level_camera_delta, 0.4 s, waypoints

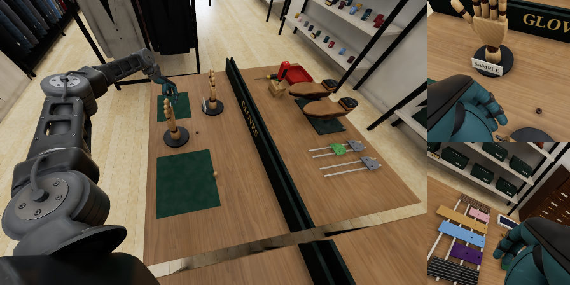R 484 399 -280, 0 100 1, 100 0 -6, 56, tips 15 11 124, 24 82 125, 6 82 125, -10 41 66. L -222 569 638, 5 83 -56, -59 -43 -69, 24, tips 15 -28 125, 23 -66 126, 6 -67 125, -10 -40 66. Base. Head 53 56. Camera 1502, 0 83 56, 100 0 0

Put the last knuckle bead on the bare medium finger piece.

R500500500500500500501t500500500r500500500 L549485545514475509498t500500500i500500500m500502500r500500500 B500500500
